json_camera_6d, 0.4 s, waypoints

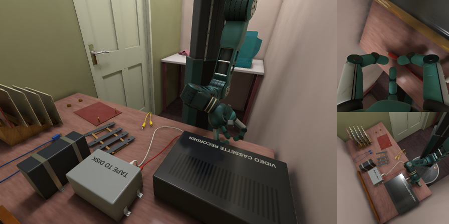R 243 114 588, 44 85 27, -79 23 57, 23, tips 0 -20 137, 18 10 136, -17 10 136. Base. Camera 438, 1 -85 -52
{"arm": {"position": [0.243, 0.114, 0.588], "rotation": [-0.424, 0.468, -0.775, -0.789, 0.228, 0.570], "gripper": 0.023, "thumb": [0.000, -0.020, 0.137], "index": [0.018, 0.010, 0.136], "middle": [-0.017, 0.010, 0.136]}, "base": [0.000, 0.000, 0.000]}

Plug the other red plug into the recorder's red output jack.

{"arm": {"position": [0.260, 0.148, 0.604], "rotation": [-0.337, 0.485, -0.807, -0.818, 0.274, 0.506], "gripper": 0.023, "thumb": [0.000, -0.020, 0.137], "index": [0.017, 0.011, 0.136], "middle": [-0.017, 0.010, 0.136]}, "base": [0.000, 0.000, 0.000]}
